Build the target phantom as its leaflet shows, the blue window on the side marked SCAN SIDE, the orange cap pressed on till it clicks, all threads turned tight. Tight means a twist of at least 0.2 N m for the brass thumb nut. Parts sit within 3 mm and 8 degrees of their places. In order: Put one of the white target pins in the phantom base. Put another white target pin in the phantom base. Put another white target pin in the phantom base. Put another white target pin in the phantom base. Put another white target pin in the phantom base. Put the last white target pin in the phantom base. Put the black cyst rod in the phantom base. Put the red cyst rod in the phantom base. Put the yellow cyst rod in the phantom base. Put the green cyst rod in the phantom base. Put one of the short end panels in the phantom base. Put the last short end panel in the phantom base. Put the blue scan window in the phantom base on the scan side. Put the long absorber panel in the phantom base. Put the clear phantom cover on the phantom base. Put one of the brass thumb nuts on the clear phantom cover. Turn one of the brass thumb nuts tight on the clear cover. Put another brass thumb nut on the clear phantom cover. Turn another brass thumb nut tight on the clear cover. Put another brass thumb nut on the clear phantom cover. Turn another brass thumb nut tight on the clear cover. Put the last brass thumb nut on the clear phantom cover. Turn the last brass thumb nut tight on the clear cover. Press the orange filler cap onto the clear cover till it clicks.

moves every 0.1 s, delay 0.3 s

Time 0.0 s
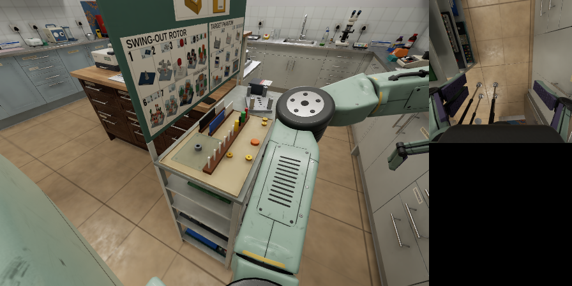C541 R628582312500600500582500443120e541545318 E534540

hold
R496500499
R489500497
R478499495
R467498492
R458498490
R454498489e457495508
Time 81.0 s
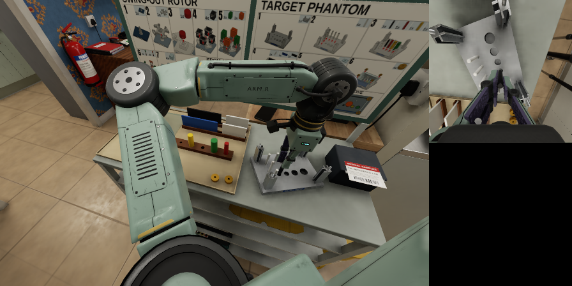C548 R552600322500600500481500402010e462546324 E477547

R499508500
hold
hold
hold
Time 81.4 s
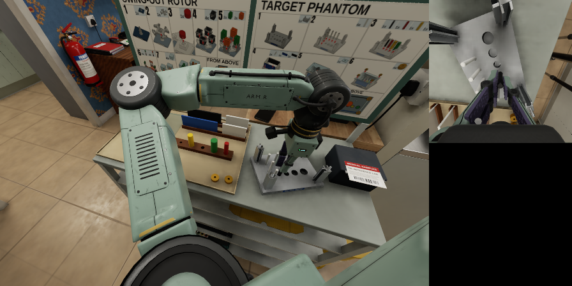C548 R552605321500600500481500402010e462548325 E477547

R500502500499500500510
R500502500500500500509
hold
hold
R500494500
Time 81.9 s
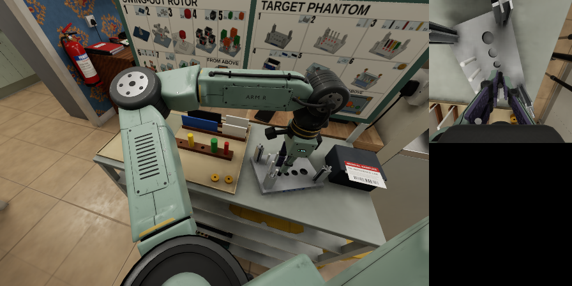C548 R552605321500600500482500402013e462549325 E477547

R500486500e500492497
R497474502e498487494
R491462505e493485491
R481459510499500500506e485488488
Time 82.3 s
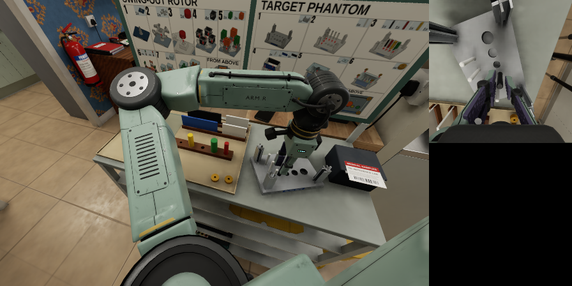C548 R552604321500600500481500402019e462547324 E477547

R468466516e475495486
R459477522e468503485
R453487525e464508484
R452496525e465512484
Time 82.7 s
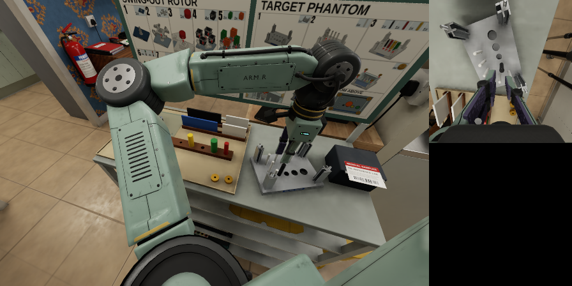C548 R548590324500600500482500402019e458543321 E477547

R450502526e466515483
R453509525e470517484
R456517524e471510480
R467521518e478500480
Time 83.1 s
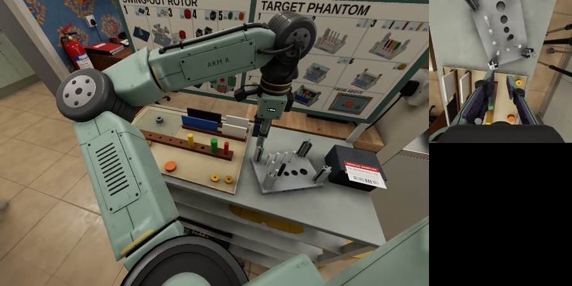C548 R529584334501600500481500402025e444546314 E477547

R481521510e486501487
R492518504
R498512501
R500507500
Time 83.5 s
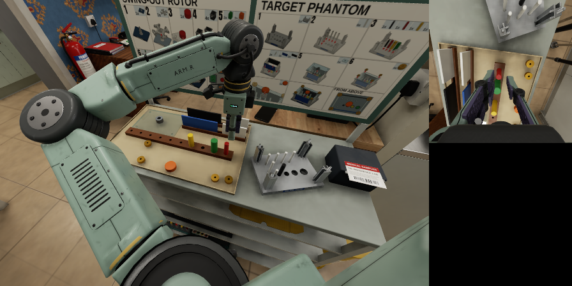C548 R512590343501600499482499402025e432550306 E477547

R500504500
hold
hold
hold
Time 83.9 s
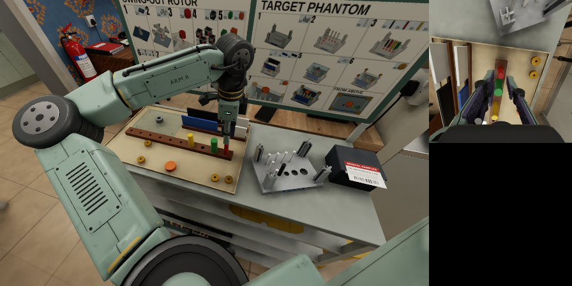C548 R509595344500600500481500402025e430552306 E477547

hold
R500509500
R500518500
R500522500
R500520499
